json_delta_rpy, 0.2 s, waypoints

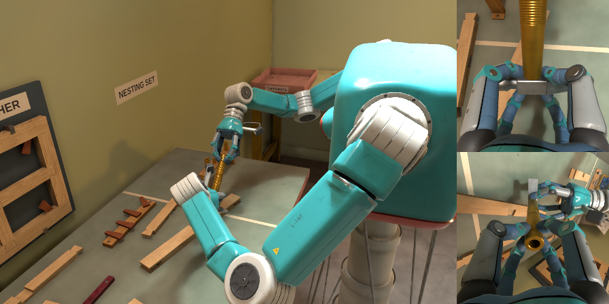R 440 -6 984, -1 70 -71, 61 57 55, 15, tips 0 -13 121, 15 0 122, 0 15 122, -13 0 122. L 441 98 884, 11 -70 -70, -70 -56 45, 27, tips 0 21 122, 22 0 121, 0 -20 121, -21 0 121. Base. Camera 70 853 1482, 34 -83 -45, -93 -36 -4

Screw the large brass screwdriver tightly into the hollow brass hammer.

{"right": {"position": {"x": 0.0, "y": 0.0, "z": 0.8}, "rotation": {"roll": -0.6, "pitch": 9.0, "yaw": -9.6}, "grip": 0.00, "thumb": {"thumb_x": 0.0, "thumb_y": 20.0, "thumb_z": -14.0}, "index": {"index_x": -32.0, "index_y": -1.0, "index_z": -23.0}, "middle": {"middle_x": 0.0, "middle_y": -31.0, "middle_z": -23.0}, "ring": {"ring_x": 31.0, "ring_y": -1.0, "ring_z": -23.0}}, "left": {"position": {"x": -0.1, "y": 0.2, "z": 0.8}, "rotation": {"roll": -0.1, "pitch": 0.0, "yaw": 0.1}, "grip": 0.10, "thumb": {"thumb_x": 2.0, "thumb_y": -28.0, "thumb_z": -18.0}, "index": {"index_x": -40.0, "index_y": 7.0, "index_z": -36.0}, "middle": {"middle_x": 10.0, "middle_y": 29.0, "middle_z": -19.0}, "ring": {"ring_x": 32.0, "ring_y": 10.0, "ring_z": -23.0}}}
